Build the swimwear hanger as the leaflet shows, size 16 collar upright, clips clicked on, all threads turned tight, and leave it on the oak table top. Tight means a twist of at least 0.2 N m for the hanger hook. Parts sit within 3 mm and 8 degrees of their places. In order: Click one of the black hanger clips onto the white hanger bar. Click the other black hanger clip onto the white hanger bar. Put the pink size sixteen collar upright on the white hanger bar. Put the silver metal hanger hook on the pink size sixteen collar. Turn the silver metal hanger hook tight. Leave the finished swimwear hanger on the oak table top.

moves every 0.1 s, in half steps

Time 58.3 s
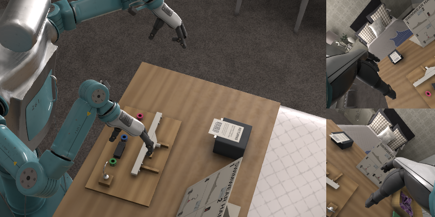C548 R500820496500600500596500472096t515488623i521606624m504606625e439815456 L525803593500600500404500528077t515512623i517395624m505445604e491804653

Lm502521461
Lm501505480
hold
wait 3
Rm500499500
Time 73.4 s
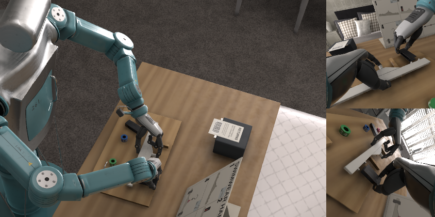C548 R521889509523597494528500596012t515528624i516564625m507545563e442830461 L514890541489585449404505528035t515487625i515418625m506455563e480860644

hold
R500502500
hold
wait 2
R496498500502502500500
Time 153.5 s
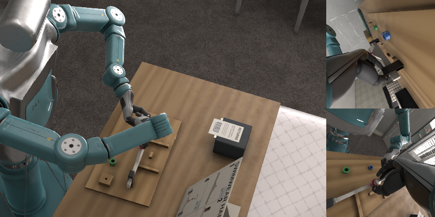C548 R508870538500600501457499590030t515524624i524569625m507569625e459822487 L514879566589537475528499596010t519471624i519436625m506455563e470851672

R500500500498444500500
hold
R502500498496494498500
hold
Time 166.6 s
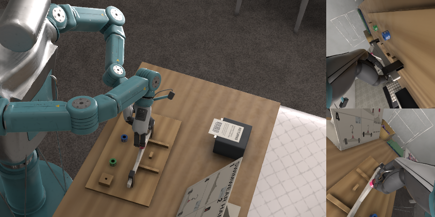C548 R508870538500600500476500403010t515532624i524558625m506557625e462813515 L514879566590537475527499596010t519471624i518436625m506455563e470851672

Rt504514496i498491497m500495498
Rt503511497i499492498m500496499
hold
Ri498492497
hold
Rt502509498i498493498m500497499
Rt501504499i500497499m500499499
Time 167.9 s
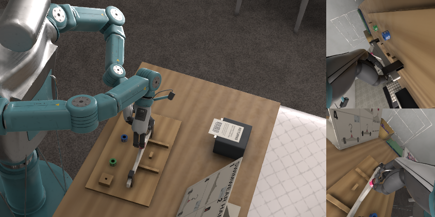C548 R507870538500600500478500403018t515528624i525563626m507561625e462811514 L514879566589537475528499596010t519471624i518436625m506455563e470850672

R502500498502412500500t500496500i499507500m500509500e498498426
R504500498502390500500i499503500
R504500498502384500500e485470411
R502500500500382500500 L500506500
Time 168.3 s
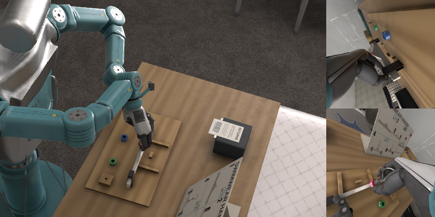C548 R508870538500600500548500412030t515524624i524569626m507570625e461808498 L514879566589537475528499596010t519471624i518436625m506455563e470851672

R500500500500382500500
R500502498502382500500 L500508500
R502502498502384502500
R502502500502386502500e457506416
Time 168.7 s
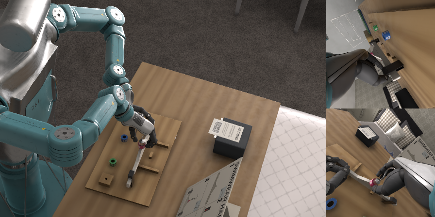C548 R508870538499600500598501479030t515524624i524569626m507570625e454806477 L514879566589537475528499596010t519471624i518436625m506455563e470851672

R502500502502388500500
R502500500502398500500
R502500500502412500500e481504472
R504500500502420500500
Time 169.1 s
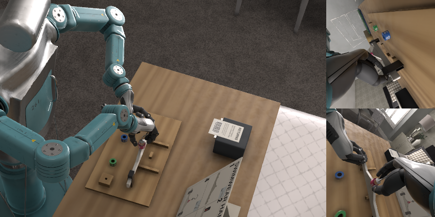C548 R508870538499600499586501551030t515524624i524569626m507570625e447807467 L514879566589537475528499596010t519471624i518436625m506455563e470851672

R504500500502422500500
R504502500502424502500
R502502500502424502500
R500502502500416500500
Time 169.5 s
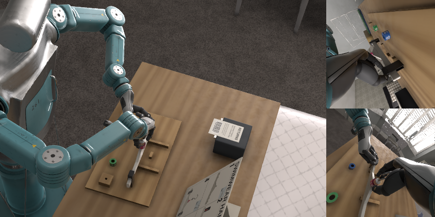C548 R508870538499600500547500588030t515524624i524569626m507570625e448814467 L514879566589537475528499596010t519471624i518436625m506455563e470851672

R500502502500404500500
R500502500500394500500
R500502500500388500500
R498500502500394500500
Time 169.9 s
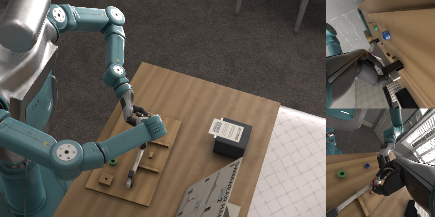C548 R508870538499600500475500597030t515524624i524569626m507570625e456822482 L514879566589537475528499596010t519471624i518436625m506455563e470851672

R498500502500414500500
R498500500500442498500
R500500498498472498500
R502500498
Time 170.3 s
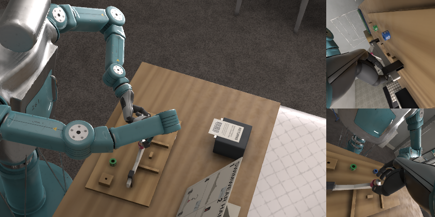C548 R507870539499600501436498577030t515524624i524569626m507570625e461821498 L514879566589537475528499596010t519471624i518436625m506455563e470851672

hold
hold
Rt500503500i500497500m500498500
R502500500t500506500i500494500m500495500
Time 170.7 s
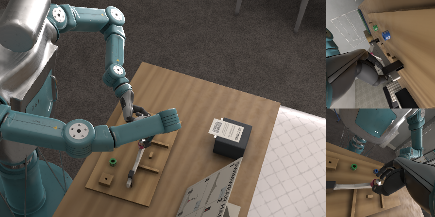C548 R508870538500600500436499577027t515526624i524568626m507569625e461821498 L514879566589537475528499596010t519471624i518436625m506455563e470851672

Ri500494500m500495500
R502500500t500505500i500494500m500495500
R502500500498500500500t500504500i500494500m500495500
Rt500504500i500494500m500495500
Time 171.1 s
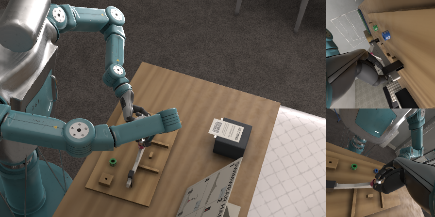C548 R508870538500600500436500577016t515531624i524561626m507563625e461821499 L514879566589537475528499596010t519471624i518436625m506455563e470851672

Rt500499500i500494500m500495500
Ri500499499m500495500
Rt500504499i499496499m500499499
R502502500500502500500t501512497i499494498m499497498
R502500500500510500500t501516496i499492498m499496498
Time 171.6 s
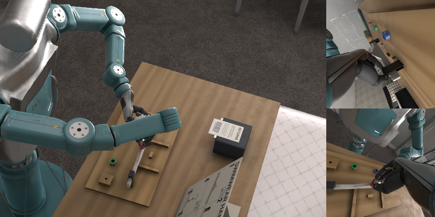C548 R508870538500600499436500577012t515531624i524558626m506559625e461821499 L514879566589537475528499596010t519471624i518436625m506455563e470851672

R500500500500522498500t501514496m500495498e492496461
R502500500500556498500i498492497m500495498
R502502500500590500500
R502500500502608500500t503514496e451498380
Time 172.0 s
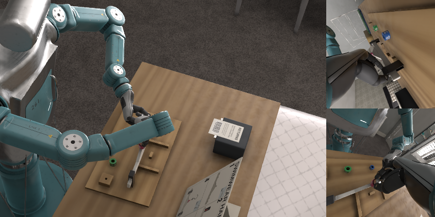C548 R508870538500600498460502592010t514532624i524557626m506559625e457821484 L514879566589537475528499596010t519471624i518436625m506455563e470850672

R502500500502612498500t504517495i498492497m500493497
R500500500502604498500t505518494i498491497e456460422
R500500500504590500500
R502500500502584500500e479442474
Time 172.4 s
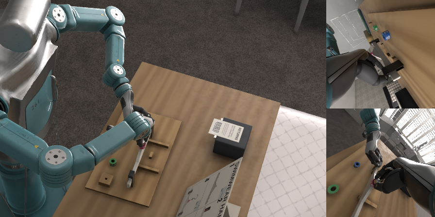C548 R508870538500600498534502594010t514533624i524557626m507559625e449814467 L514879566589537475528499596010t519471624i518436625m506455563e470851672

R502500500502580500500
R500500500502576500500e494464497
R500500500502576500500e502506502
R502502500500584500500
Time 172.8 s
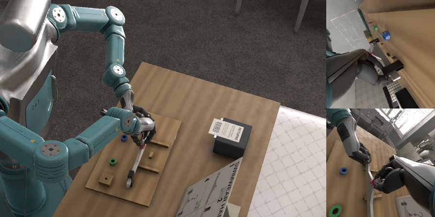C548 R508870538500600499583501555010t514533624i525557626m507559625e447808466 L514879566589537475528499596010t519471624i518436625m506455563e470851672

R502500500500594500500
R502500500500602500500
R502502500500612500500
R502502500498618500500
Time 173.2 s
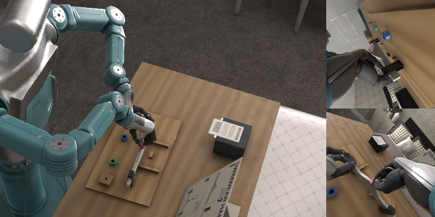C548 R508870538499600500600501497010t514533624i525557626m507559625e453809475 L514879566589537475528499596010t519471624i518436625m506455563e470851672

R502500500498620500500t506517494i497490496e544510600
R500500500498620500500
R498502500498622500500e529512604
R498502500498622500500
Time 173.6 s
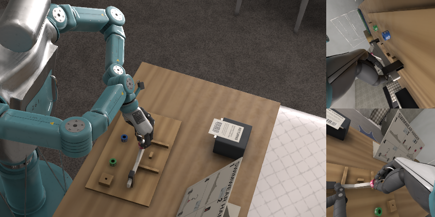C548 R508870538500600500563500423010t514533624i524557626m507559625e461812495 L514879566589537475528499596010t519471624i518436625m506455563e470851672

R498500500498620500500e514516599
R496502500500608502500e507500588
R498502500500586500500e501488570
R500500500500556500500e499488546
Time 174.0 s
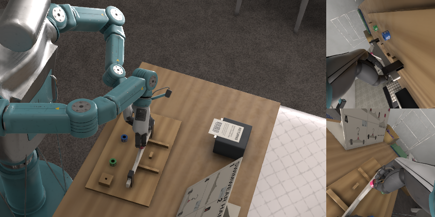C548 R508870538500600500481500402010t515533624i524557626m507558625e462813513 L514879566589537475528499596010t519471624i518436625m506455563e470850672

R500500500500526500500
Rt506515495i498491497m499494497
Rt505513497i498492498m499495498
hold
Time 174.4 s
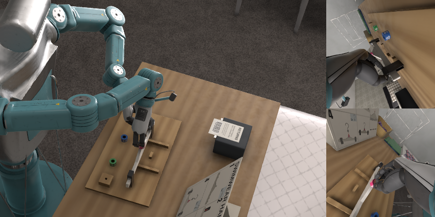C548 R507870538500600500469500405010t516532624i524558626m506558625e462812516 L514879566589537475528499596010t518471624i518436625m506455563e470851672

Ri498491497
Rt504513496
Rt503511497i499493497m500496498
Rt501504499i499497499m500499499
R500502500500502500500t500499500i500501500m500501500
Rt500499500i499501500m500501500
